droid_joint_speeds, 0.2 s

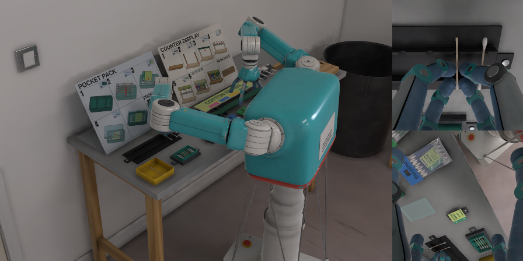R joints 102 46 -52 135 119 -97 26, 242 -110 990, 0 0 -100, 0 100 0, 126, tips 0 -73 123, 72 0 123, 0 72 123, -72 0 123. L joints 96 35 -84 81 -82 81 4, 517 82 839, 0 -1 -100, 50 -87 1, 11, tips 0 12 124, 12 0 124, 0 -12 123, -12 0 123. Torso joints 328. Base. Camera -425 1617 2000, 39 -75 -54, -89 -46 0

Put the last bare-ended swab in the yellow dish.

[0.00, 0.00, 0.00, 0.00, 0.00, 0.00, 0.00, 0.00, 0.000, 0.000, 0.000, 0.000, 0.000, 0.000, 0.000, 0.000, 0.000, 0.000, 0.000, 0.000, -0.09, -0.04, -0.04, -0.02, -0.08, -0.09, 0.00, 0.92, 0.000, 0.000, 0.000, 0.000, 0.000, 0.000, 0.000, 0.000, 0.000, 0.000, 0.000, 0.000, 0.000, 0.000, 0.000, 0.00]
